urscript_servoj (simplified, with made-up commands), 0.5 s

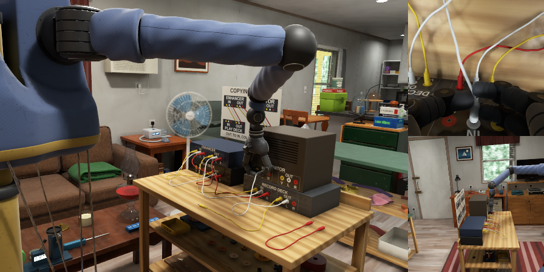R joints 90 54 -109 100 -67 -10 54, 770 -409 916, 13 -2 -99, 17 99 0, 0, tips 0 -13 158, 15 4 159, -15 13 159. Torso joints 817. Base. Camera -413 -1041 1319, 77 61 -18, 62 -78 3
servoj([1.5623, 0.9489, -1.8943, 1.7434, -1.1726, -0.1741, 0.9472])
rq_move(255)
set_thumb([0.000, -0.013, 0.158])
set_index([0.015, 0.004, 0.159])
set_middle([-0.015, 0.013, 0.159])
set_torso([0.817])
set_base([0.000, 0.000, 0.0000])

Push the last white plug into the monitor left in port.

servoj([1.5613, 0.9337, -1.8894, 1.7048, -1.1732, -0.1596, 0.9255])
set_thumb([0.000, 0.000, 0.151])
set_index([0.015, -0.005, 0.154])
set_middle([-0.015, 0.003, 0.155])
set_base([0.000, 0.000, 0.0002])
